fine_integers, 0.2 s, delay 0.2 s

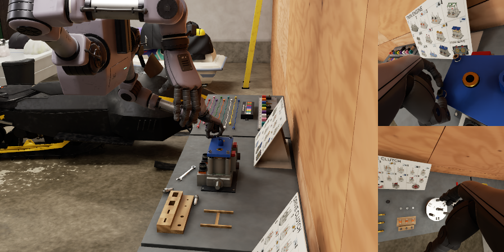R 377 -456 1452, -40 23 -89, 71 -54 -46, 96, tips 15 -12 123, 26 105 124, 5 106 125, -16 106 122, -40 102 103. L 357 565 973, 0 0 -100, -65 -76 0, 10, tips 16 -29 108, 22 -64 109, 5 -43 74, -11 -40 66, -27 -38 59. Base. Camera 575 -1444 1753, -16 93 -33, 99 16 -2
37661,-45595,145177,-24263,-12246,3606,9600,1505,-1208,12306,2592,10543,12443,500,10634,12532,-1610,10620,12174,-3973,10203,10318,35711,56451,97258,-29472,10829,-13,968,1564,-2908,10779,2246,-6416,10902,500,-4335,7423,-1131,-4003,6567,-2704,-3760,5935,0,0,0

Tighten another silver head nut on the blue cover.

37659,-45599,145164,-24263,-12245,3605,9600,1499,-1201,12307,2592,10539,12445,500,10631,12533,-1610,10615,12175,-3972,10200,10320,35716,56451,97256,-29578,10567,-5,1045,1502,-2821,10872,2213,-6418,10932,500,-4339,7423,-1133,-4006,6568,-2707,-3762,5934,-21,-7,0
